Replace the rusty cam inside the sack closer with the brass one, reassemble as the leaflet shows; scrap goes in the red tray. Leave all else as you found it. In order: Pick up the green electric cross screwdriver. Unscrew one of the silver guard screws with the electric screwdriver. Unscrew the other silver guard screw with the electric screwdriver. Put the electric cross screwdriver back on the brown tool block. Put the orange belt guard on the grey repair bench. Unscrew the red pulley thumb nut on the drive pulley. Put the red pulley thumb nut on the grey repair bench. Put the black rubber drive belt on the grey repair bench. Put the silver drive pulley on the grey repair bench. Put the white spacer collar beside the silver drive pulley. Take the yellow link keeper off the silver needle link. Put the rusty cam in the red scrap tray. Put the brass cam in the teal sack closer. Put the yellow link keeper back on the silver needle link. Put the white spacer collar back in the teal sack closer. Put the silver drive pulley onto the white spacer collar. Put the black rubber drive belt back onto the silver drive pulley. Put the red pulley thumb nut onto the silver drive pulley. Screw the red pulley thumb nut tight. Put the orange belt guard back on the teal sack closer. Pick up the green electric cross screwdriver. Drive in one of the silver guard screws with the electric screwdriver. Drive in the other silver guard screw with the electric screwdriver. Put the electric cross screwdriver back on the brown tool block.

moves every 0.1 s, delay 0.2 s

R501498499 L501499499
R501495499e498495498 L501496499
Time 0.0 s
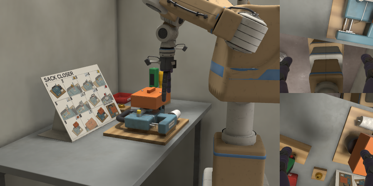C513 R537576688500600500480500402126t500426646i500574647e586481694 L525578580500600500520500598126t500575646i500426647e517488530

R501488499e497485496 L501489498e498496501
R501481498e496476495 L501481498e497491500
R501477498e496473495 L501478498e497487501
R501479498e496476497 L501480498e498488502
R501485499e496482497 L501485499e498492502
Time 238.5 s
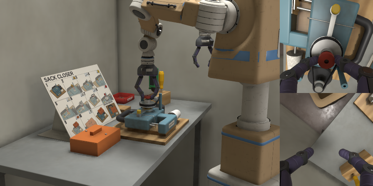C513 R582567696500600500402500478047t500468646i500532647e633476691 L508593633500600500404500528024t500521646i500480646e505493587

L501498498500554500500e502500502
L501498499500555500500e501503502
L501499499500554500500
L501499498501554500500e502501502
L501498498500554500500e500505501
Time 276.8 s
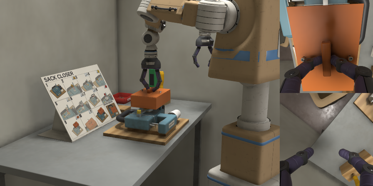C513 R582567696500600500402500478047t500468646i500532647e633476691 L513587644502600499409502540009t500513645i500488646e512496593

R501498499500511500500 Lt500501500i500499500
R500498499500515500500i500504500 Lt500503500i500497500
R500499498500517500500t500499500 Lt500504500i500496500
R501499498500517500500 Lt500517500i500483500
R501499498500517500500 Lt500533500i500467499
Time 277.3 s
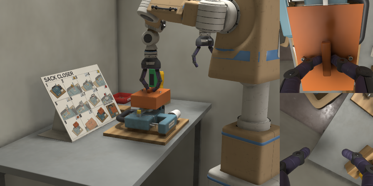C513 R582567696500600500400500494061t500460646i500538647e633477692 L512587644502600499409502540014t500516645i500485646e512496593

R501498498500518500500 L501498498t500541498i500459497
R501498498501518500500 L501490498t500535496i500466496
R500499499501518500500 L500480499501500500500t500534496i500472498
R500499499500518500500 L498469498504500499500t500522498i500486500
R500499498500517500500 L499457497507500497500t500492503i500505502
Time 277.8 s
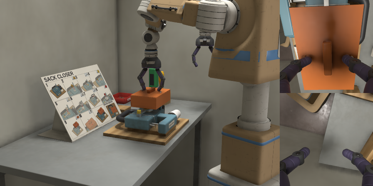C513 R582567696500600500403500526062t500460646i500539647e634479693 L513585643502600499409502541072t500544644i500456645e512495593

R501498497500517500500e497500499 L503451496510499496500t500483505i500510503e482471472
R502498497500517500500 L509450495512499495500t500485503i500509502
R502498498500517500500 L523460491514500494500i500506501
R501499499500517500500e496501499 L536472489514500493500t500497500
R500499499500517500500e496497497 L545485489513499493500
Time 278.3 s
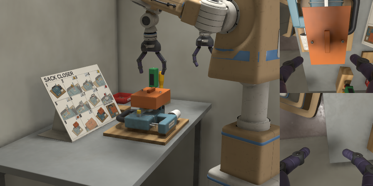C513 R582567696500600500416500554062t500460646i500539647e634479693 L513567643505599511408500540089t500553646i500448646e503482581

R501499499500515500500 L549495489512499494500
R501499499500512500500 L552499487512500494500
R501499499500508500500 L551500488511500494500
L552500488511500494500
L550500488511500495500e505505512
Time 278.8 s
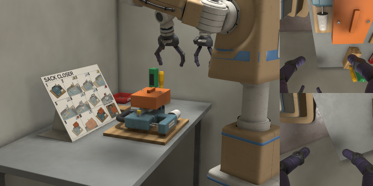C513 R582567696500600500437500577062t500460646i500539647e634479693 L537556638515591538408499539080t500549646i500452647e495483569

L548500488511499495500e509502517
L545499489510500495500
L535499491508500496500
R501498499 L523499494505500498500
L511500496503500499500
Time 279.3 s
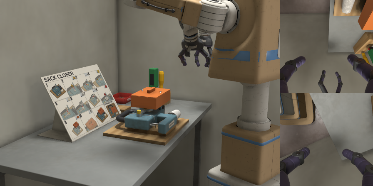C513 R582567696500600500439500579062t500460646i500539647e634480693 L561557633522581554407500538080t500549646i500452647e499485577

L504499497
L501499498
hold
hold
hold
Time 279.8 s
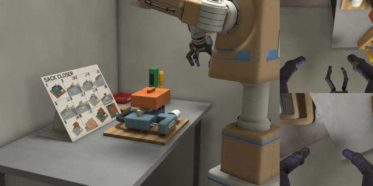C513 R582567696500600500439500579062t500460646i500539647e634479693 L570557632524576560407500538080t500549646i500452647e503485582

hold
L501499499
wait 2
B501500501
B505503509
L500499499 B512508523
B521513538
B529517551
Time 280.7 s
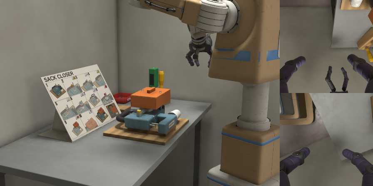C513 R582567696500600500439500579062t500460646i500539647e631479694 L569557632524576560407500538080t500549646i500452647e502485581

B533521560
B534522564
B535522564
B532520558
B526517547
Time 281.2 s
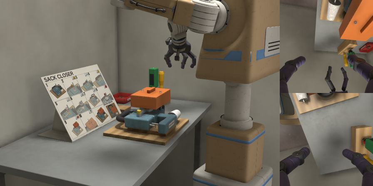C513 R546567693500600499426501567062t500460646i500539647e592480699 L544557628514577563402500521080t500549646i500452647e486485563

B518511533
R504498499 B510506517
hold
hold
hold
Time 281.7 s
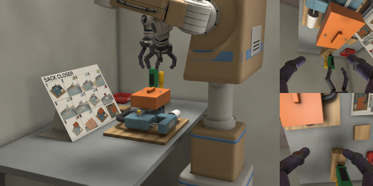C513 R511567682500600500415500553062t500460646i500539647e561479698 L521557618502576565400500504080t500549646i500452647e477484549

hold
hold
hold
hold
R503499510 L503498499
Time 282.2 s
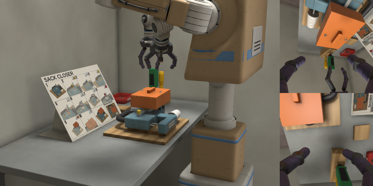C513 R512567683500600500415500553062t500460646i500539647e561480698 L521557618502577564400500504080t500549646i500452647e476485548

R505499522 L503498499
R507499535 L503499499
R508499545 L502499499
R510499552
R510499554
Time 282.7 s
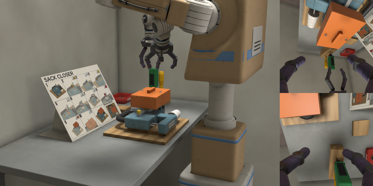C513 R513567692500600500415500553062t500460646i500539647e564480701 L522557618502576564400500503080t500549646i500452647e477485549

R510499551e504502504
R509499547e499502500
R506498536
R504499524
R503499510
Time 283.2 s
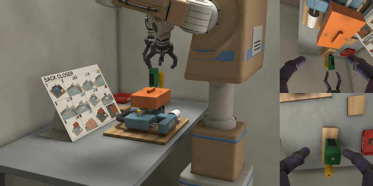C513 R518567717500600499415501553062t500460646i500539647e569481705 L522557618502576564400500503080t500549646i500452647e477485549

R502498502
hold
hold
hold
hold
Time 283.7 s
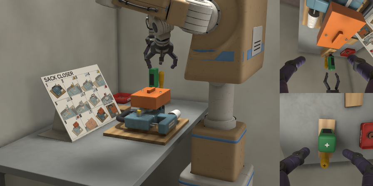C513 R519567727500600500415500553062t500460646i500539647e568482705 L522557618502576564400500504080t500549646i500452647e477485549

R500499497
L501499498
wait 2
R500507498
R500518498 L501498498
R500529498
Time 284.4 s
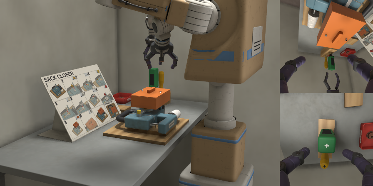C513 R519567727500600500415500553062t500460646i500539647e568483705 L522557618502576564400500504080t500549646i500452647e477485549

R501536498
R501539498e493531501
R501536498e494532501
R502529498 L501499498
R501519498
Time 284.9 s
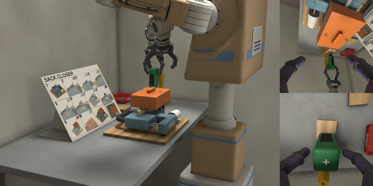C513 R518582727501600499415501553062t500460646i500539647e565493706 L522557618502577564400500503080t500549646i500452647e477484549

R501510498
hold
hold
hold
hold
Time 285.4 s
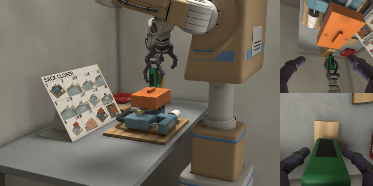C513 R518594727500600500415500553062t500460646i500539647e565501707 L522557618502576564400500504080t500549646i500452647e477484549

hold
R501497499
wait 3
Rt500505500i500495500
hold
Rt500505500i500495500
Rt500505500i500495500
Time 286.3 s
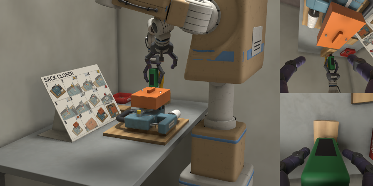C513 R518594727500600500415500553060t500461646i500538647e565501707 L522557618502577564400500504080t500549646i500452647e477485549

Rt500505500i500495500
Rt500505500i500495500
Rt500505500i500495500
Rt500505500i500495500
Rt500499500i500495500
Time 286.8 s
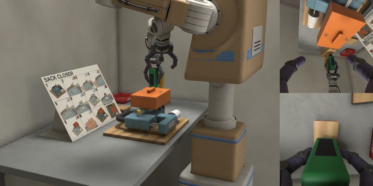C513 R518594727500600500415500553045t500469646i500530647e565501707 L522557618502577564400500504080t500549646i500452647e477485549

Rt500501499i500498499
Rt500519494i500474491
Rt500537484i500454475
Rt500545474i500443458
R502496498
R501487498500499500500i500443457
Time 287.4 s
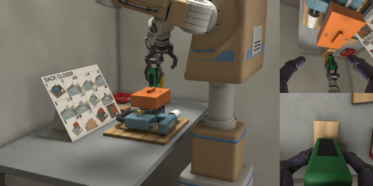C513 R518594727500600500415500553036t500473646i500526646e565501707 L522557618502577564400500504080t500549646i500452647e477485549

R501475498500497500500i500442457
R501461498500496500500t500542475
R502450498500495500500
R502443497500494500500
R501441496500493500500
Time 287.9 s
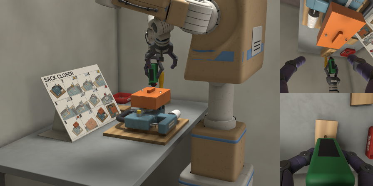C513 R518587727500600500414500551034t500475645i500526646e566495707 L522557618502577564400500504080t500549646i500452647e477484549

R501444491500493500500e498466487
R502446483500493499500e500463484
R503452472500492499500e504463484
R503460460500491500500e507466485
R504473451500492499500e508474488
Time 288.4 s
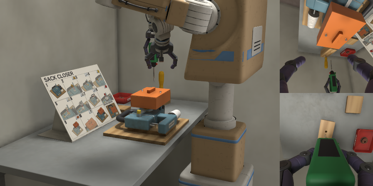C513 R518556724500600500408500539034t500475645i500526646e569476704 L522557618502577564400500504080t500549646i500452647e477485549

R505486446500493499500e504484492 L501498499500500500500
R504494443499493499500e501491494
R503497443499493500500e497492491
R503499443499494500500e494490487
R504499443499494500500e490492486 L501499498
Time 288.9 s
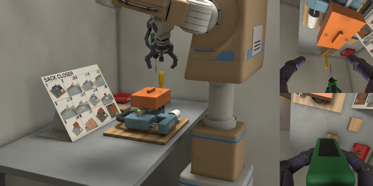C513 R520544702500600501403500526034t500475645i500526646e574464699 L522557618502577564400500504080t500549646i500452647e477485549

R504499441499494500500e487495485
R504500442499494499500e484497482
R504500442499493499500
R504500442499493500500
R503501446499495500500
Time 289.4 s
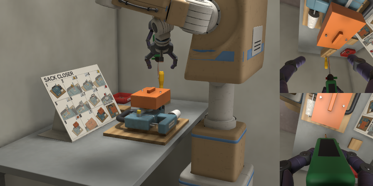C513 R521544669500600501401500513034t500475645i500526646e570459691 L522557618502577564400500504080t500549646i500452647e477485548

R503501449499496500500
R503502459499497500500
R503502473
R502501487
hold
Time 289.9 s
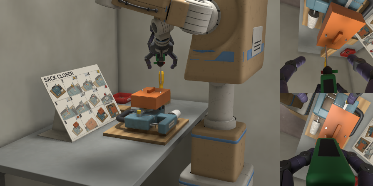C513 R523546642500600501400500504034t500475645i500526646e560459679 L522557618502577564400500504080t500549646i500452647e477485548

hold
hold
hold
hold
hold
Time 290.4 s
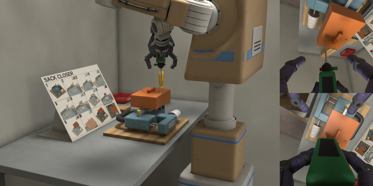C513 R523547639500600500400500504034t500475645i500526646e558460678 L522557618502577564400500504080t500549646i500452647e477485548

R501498500
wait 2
R502498500
hold
L502498504
L502498512
L503499522
L504499531
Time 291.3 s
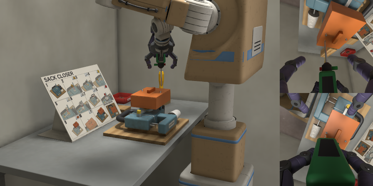C513 R523547639500600500400500504034t500475645i500526646e558460678 L522557619502577564400500504080t500549646i500452647e477485549

L504498535
L504498533
L507498524
L511498512
L513499502
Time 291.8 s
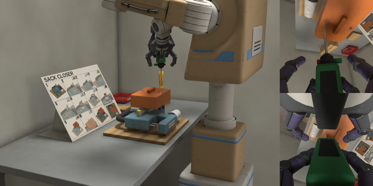C513 R523547639500600500400500504034t500475645i500526646e558460678 L523557634502577564400500504080t500549646i500452647e480487559

Rt500542476i500442456 L513499499
L511499499
R500498499 L507499499
L499498499t500498500
L491498498t500497500
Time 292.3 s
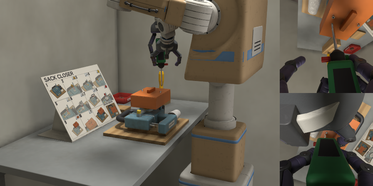C513 R523547639500600500400500504034t500475645i500526646e558460678 L529557638502577564400500503082t500550646i500452647e484487565

L488499492
L492499480e489498481
L497499470t500501500
L499499465t500501500
L500499469
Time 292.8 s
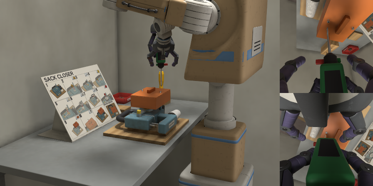C513 R523547639500600500400500504034t500475645i500526646e558460678 L525557632502576564400500504079t500548646i500452647e481487560

L500499478
L501499487
L501499494
hold
hold
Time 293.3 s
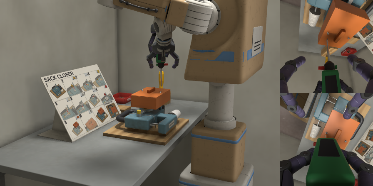C513 R523547639500600500400500504034t500475645i500526646e558460678 L524557620502576565400500503080t500548646i500452647e478485552

hold
hold
L502498500
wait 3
R502504500500500502500
R502510500500500503500
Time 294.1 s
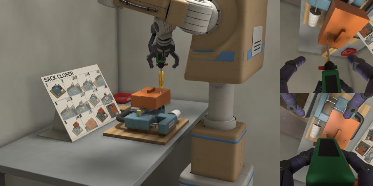C513 R523547639500600500400500504034t500475645i500526646e558460678 L524557620502577564400500504080t500548646i500452647e478484552

R502512500
R501510500500500501500
R501508500
R502507499
R502505499
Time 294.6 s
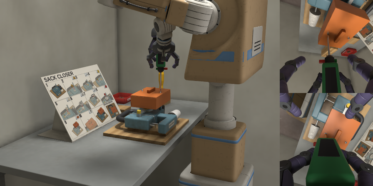C513 R523552639497600500400497504034t500475645i500526646e557463679 L524557620502577564400500504080t500548646i500452647e478484552

R501505500t500541477
R501505501
hold
hold
hold
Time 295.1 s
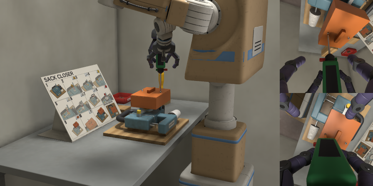C513 R523553639497600500400497504034t500475645i500526646e556464680 L524557620502577564400500504080t500548646i500452647e478485552

hold
R502505500
hold
hold
hold
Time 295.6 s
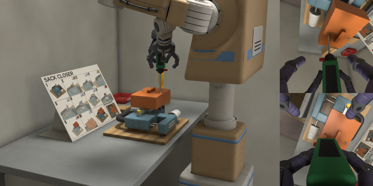C513 R523553639497600500400497504034t500475645i500526646e556464680 L524557620502577564400500504080t500548646i500452647e478485552

hold
hold
hold
hold
hold
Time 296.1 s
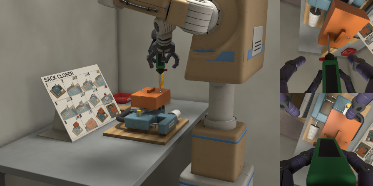C513 R523553639497600500400497504034t500475645i500526646e556464680 L524557620502577564400500504080t500548646i500452647e478485552

hold
R502504501
hold
R502504500
hold
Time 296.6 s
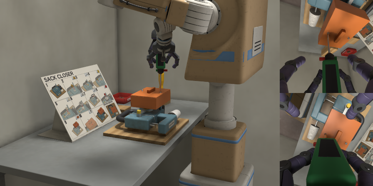C513 R523554639497600500400497504034t500475645i500526646e556464680 L524557620502577564400500504080t500548646i500452647e478485552

hold
hold
hold
hold
hold
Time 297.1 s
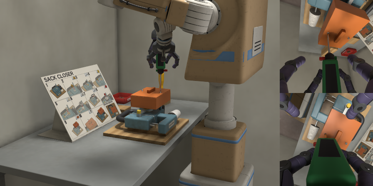C513 R523554639497600500400497504034t500475645i500526646e556464680 L524557620502577564400500504080t500548646i500452647e478485552

hold
hold
R501503500
hold
R502503500
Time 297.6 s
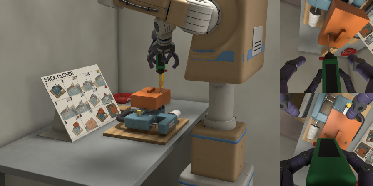C513 R523554639497600500400497504034t500475645i500526646e556464680 L524557620502577564400500504080t500548646i500452647e478485552

R502504500
hold
hold
hold
hold
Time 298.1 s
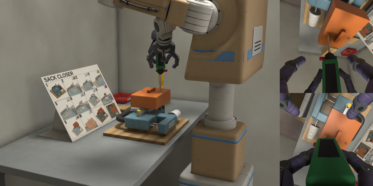C513 R523554639497600500400497503034t500475645i500526646e556464680 L524557620502577564400500504080t500548646i500452647e478485552

hold
R501504500500501500500
R501502500500495500500
R502499500500489500500
R502498500500491500500
